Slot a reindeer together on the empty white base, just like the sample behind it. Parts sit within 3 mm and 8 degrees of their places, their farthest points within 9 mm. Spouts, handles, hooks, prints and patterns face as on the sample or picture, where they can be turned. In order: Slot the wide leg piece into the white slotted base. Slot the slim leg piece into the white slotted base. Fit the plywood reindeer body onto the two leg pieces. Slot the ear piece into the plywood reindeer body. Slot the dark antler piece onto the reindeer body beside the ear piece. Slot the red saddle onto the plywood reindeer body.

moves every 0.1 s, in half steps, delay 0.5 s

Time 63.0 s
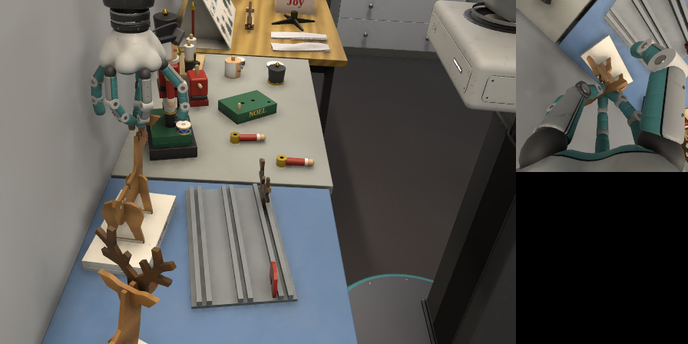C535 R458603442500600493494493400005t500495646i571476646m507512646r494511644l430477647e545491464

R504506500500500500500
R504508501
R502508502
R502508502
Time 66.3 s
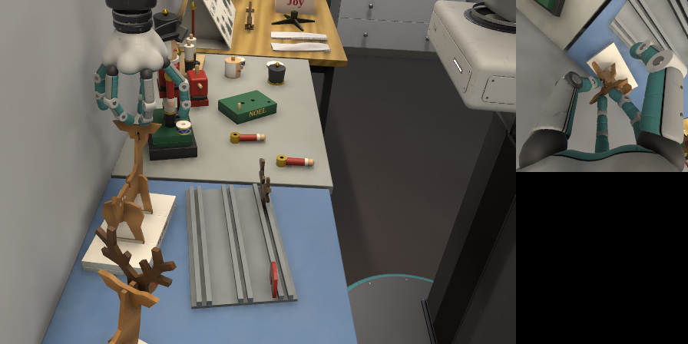C535 R458603446500600500490500400024t500482646i570477647m511517646r488518646l430477647e545490464

R504512500r500503502
R502512500m501504503r500505502
R502512498m502505502r500506502
R504514498m502507502r499507502
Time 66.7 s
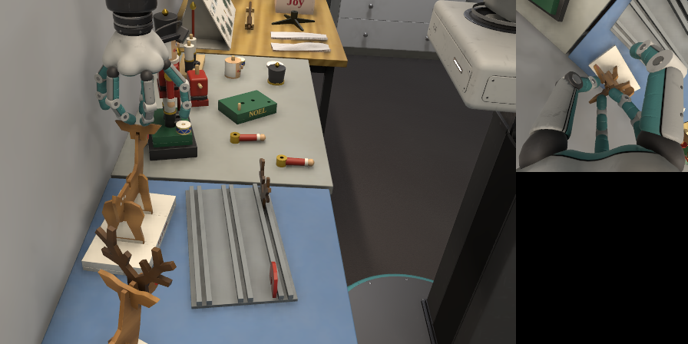C535 R458605447500600502489502401022t500482646i570477647m512516646r488515646l430477647e545491464

R504514498
R504514500m501501500r496499500
R504514500m502500500r495497500
R506516499r494496500
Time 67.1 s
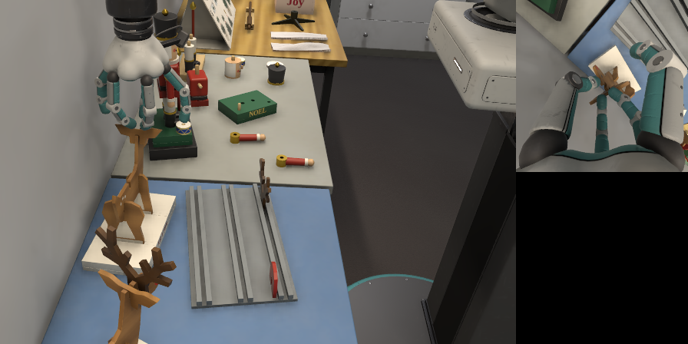C535 R458606447500600502489502401021t500482646i570477647m511515647r489516646l430477647e545492464

Rm504503502r494498502
Rm504507504
R504502503m504509505r496502503
R504494503
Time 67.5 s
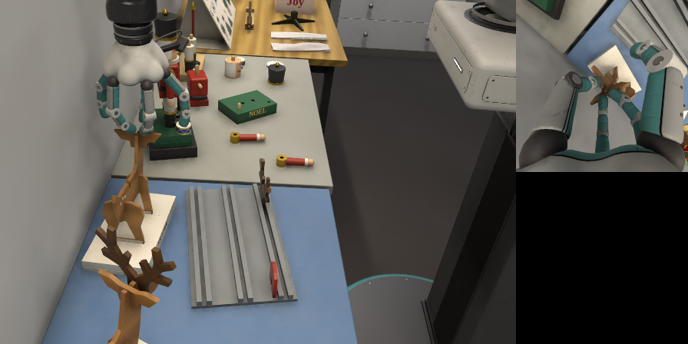C535 R458608446500600501489501401022t500482647i570477647m511516646r489517646l430477647e544493463

R502488502m501504502r502507502
R502484502m502504502r504510502
R502480502m501501501r504506501
R502478504m500499500r501500500
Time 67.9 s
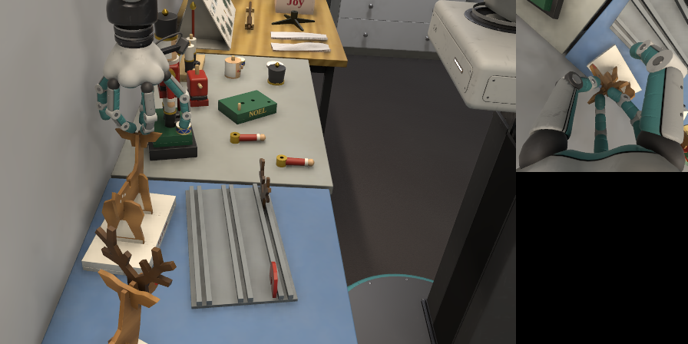C535 R458609446499600501489501401018t500482647i570477647m511513644r487511644l430477647e544493463

R502484504m499498499r499496499
hold
hold
hold
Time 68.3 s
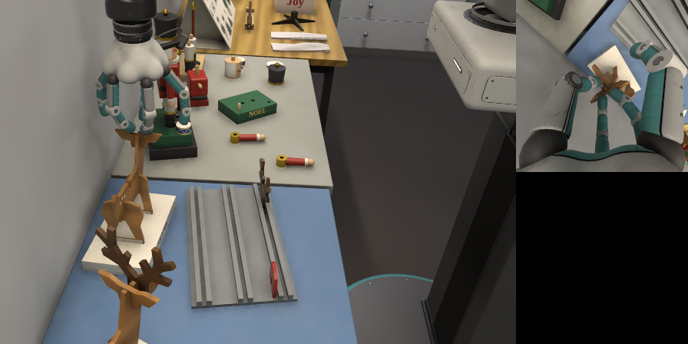C535 R458607446500600502489502401026t500482646i570477647m513518647r489520647l430477647e544492463

hold
hold
Rt500514496m496494499r504494499
Rm493490495r507490495
Rt500515495m493490494r507490494
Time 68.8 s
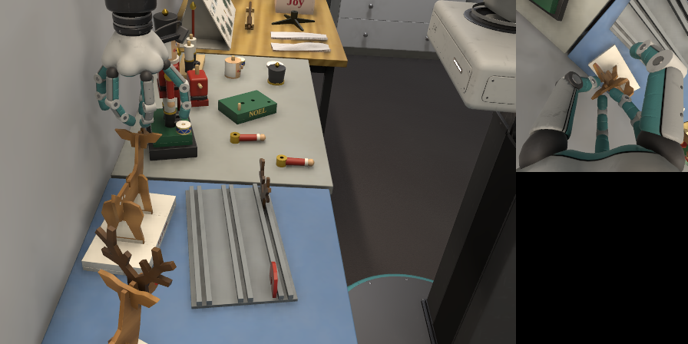C535 R458604447500600502489502401023t500482646i570477647m512517647r488517647l430477647e545491464

Rt500512494m493490493r507490493
Rm493491494r506491494
Rr506492495
Rr506492495
Rm493492494r507492494
Rm493491494r507491494
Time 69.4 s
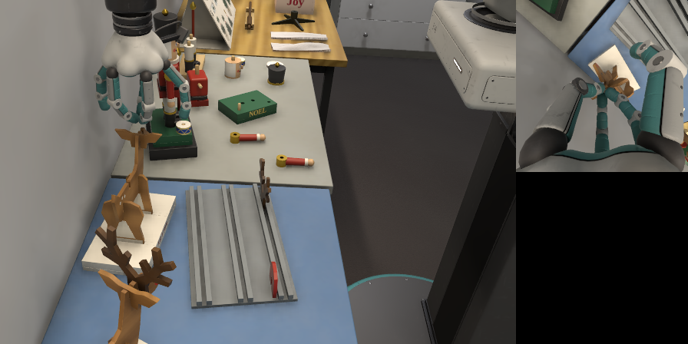C535 R458604447500600502489502401002t500496643i570477647m507509643r493509643l430477647e545491464

hold
Rm492491493r507491493
Rm492491492r508491492
hold
R501502496
R501508490
R502512486498500502500
R502514484
R503512488
R501510494
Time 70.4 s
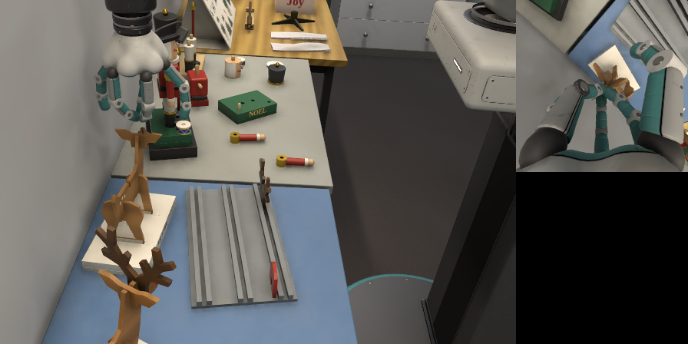C535 R458604447500600502489502401000t500496643i570477647m506506643r494506643l430477647e545491464

R502506500
R502506502
R502508502
R504510501
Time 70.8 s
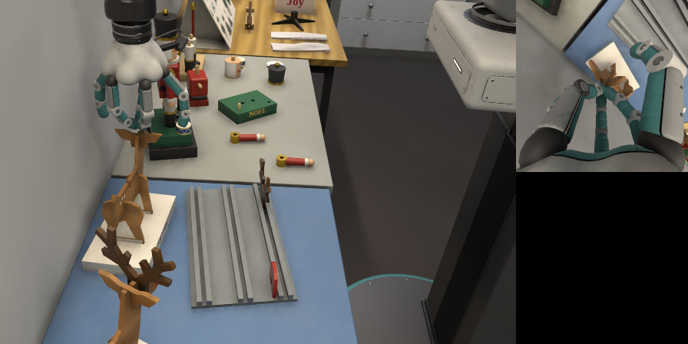C535 R458607443499600501489501401000t500496643i570477647m506506643r494506643l430477647e544492462

R504514500
R504518500
R504520500t500511493
R506524499t500512492
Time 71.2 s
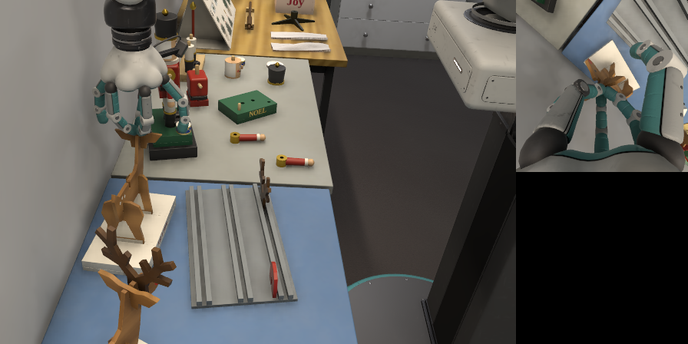C535 R458609442499600501489501401000t500496643i570477647m506506643r494506643l430477647e544493462

hold
Rm492492493r508492493
R504516500
R504508501
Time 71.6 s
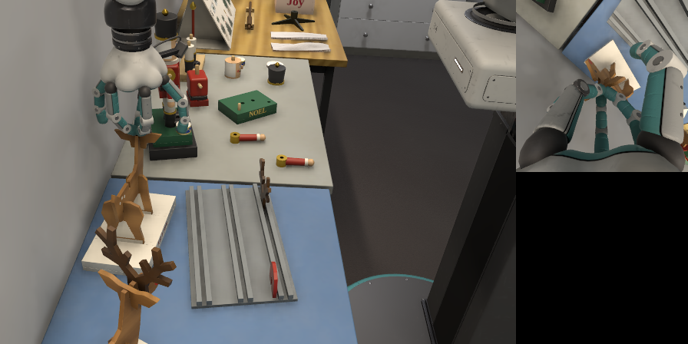C535 R458609442498600501489501401000t500497643i570477647m506506643r494506643l430477647e544494461

R502500502
R502494504
R502494504
Rt500512492
hold
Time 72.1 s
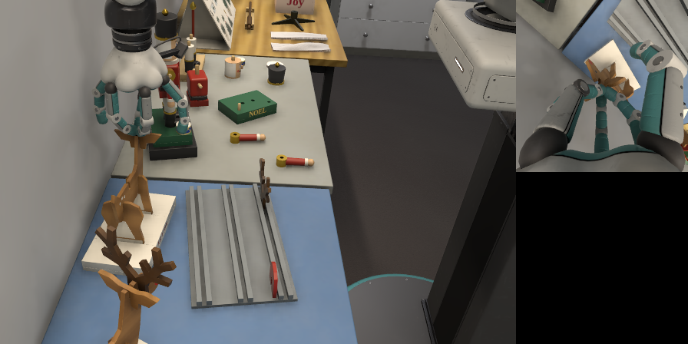C535 R458609442498600501489501401000t500497642i570477647m506506642r494506642l430477647e544494461

hold
R502488502
R504478503
R517464504500504500500
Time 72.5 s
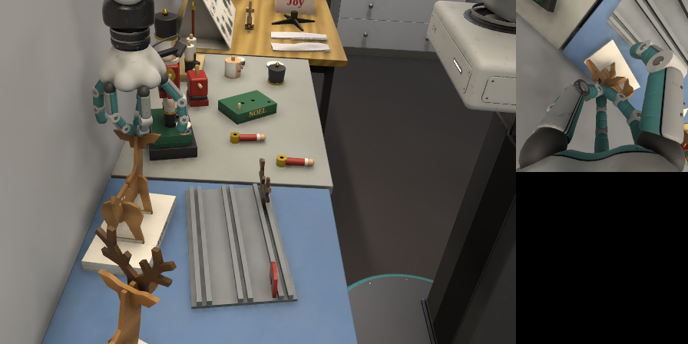C535 R457609442499600501489501401000t500497643i570477647m506506643r494506643l430477647e544494461

R535458506500510500500
R565474508498530500500
R592498511498550500500
R606520513500566500500
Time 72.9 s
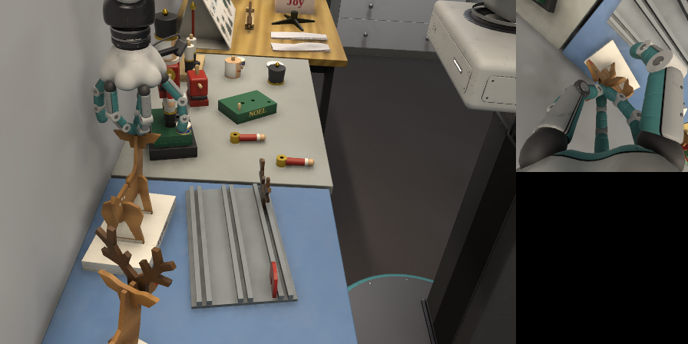C535 R458608442499600501489501401000t500497643i570477647m506506643r494507643l430477647e544493462

R611532515500574500500
R611544515498576498500
R609548515498576498500
R604554513500574498500
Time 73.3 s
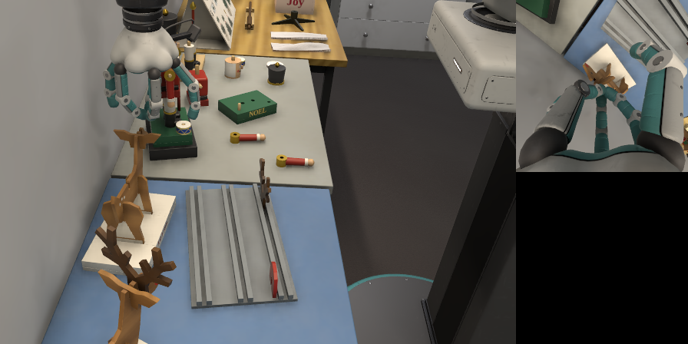C535 R465601443499600501479500402000t500497643i570477647m506506643r494507643l430477647e550484463

R598558512500572500500
R584558512500564500500
R568556510500552498500
R547554506500534498500
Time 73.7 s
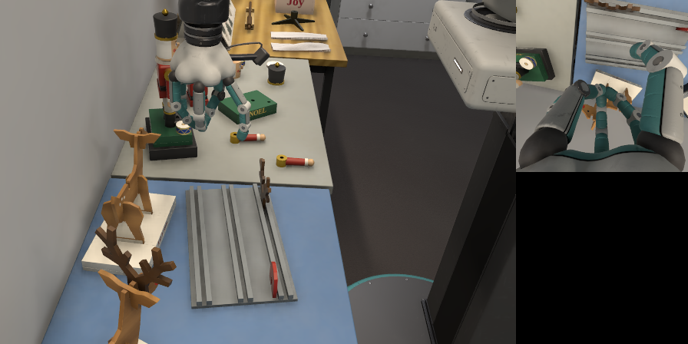C535 R488608446499600500433500426000t500497643i570477647m506506643r494507643l430477647e559474464

R529548505498516500500
R515536504
R506524503500500500500
R502516502
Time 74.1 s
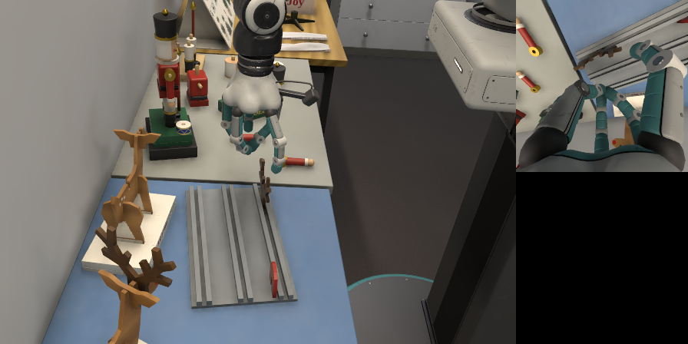C535 R508620448499600501405499470000t500497643i570477647m506506643r494507643l430477647e562472463

R500510500500500500500
R500504502
R502500502
hold
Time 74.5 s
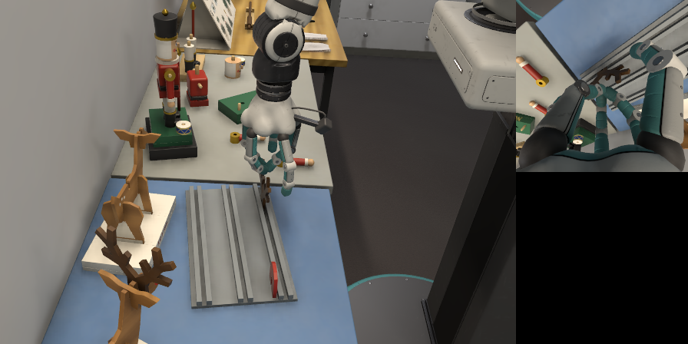C535 R515631449500600500401500485000t500497643i570477647m506506643r494507643l430477647e557476461

hold
hold
Rt500489502m505509503r495508503
hold
